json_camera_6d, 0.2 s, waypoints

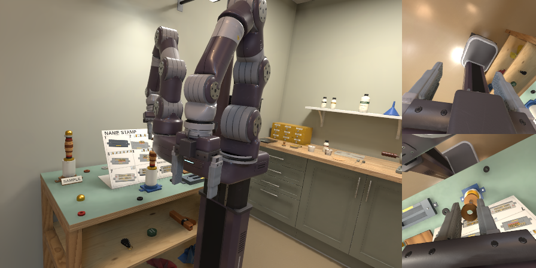R -230 14 1118, 5 100 -8, -88 0 -48, 30. L -17 121 540, -9 98 18, -81 -18 55, 94. Base. Camera 1363, 10 -98 -18
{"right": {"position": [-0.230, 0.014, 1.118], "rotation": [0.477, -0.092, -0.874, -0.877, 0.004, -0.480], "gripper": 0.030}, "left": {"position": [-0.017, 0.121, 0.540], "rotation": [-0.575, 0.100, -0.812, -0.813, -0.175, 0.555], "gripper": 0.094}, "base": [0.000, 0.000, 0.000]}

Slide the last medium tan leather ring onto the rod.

{"right": {"position": [-0.228, 0.018, 1.111], "rotation": [0.477, -0.094, -0.874, -0.878, 0.003, -0.479], "gripper": 0.020}, "left": {"position": [-0.017, 0.121, 0.540], "rotation": [-0.575, 0.101, -0.812, -0.813, -0.175, 0.555], "gripper": 0.094}, "base": [0.000, 0.000, 0.000]}
